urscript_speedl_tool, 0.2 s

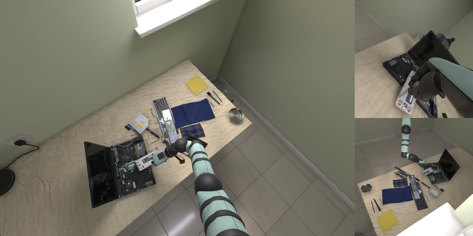R -121 916 82, -26 96 3, -84 -21 -51, 0, tips 15 39 124, 21 54 125, 5 51 124, -12 43 55, -28 40 51. Base. Camera 1777, 0 93 38, 100 0 0

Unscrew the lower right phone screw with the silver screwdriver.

speedl(in_tool([-0.009, 0.003, -0.010, 0.00, 0.00, 0.00]), a=5)
rq_move(255)
set_thumb([0.000, 0.000, 0.000])
set_index([0.000, 0.000, 0.000])
set_middle([0.000, 0.000, 0.000])
set_ring([0.000, 0.000, 0.000])
set_little([0.000, 0.000, 0.000])
set_base([0.000, 0.000, 0.00])
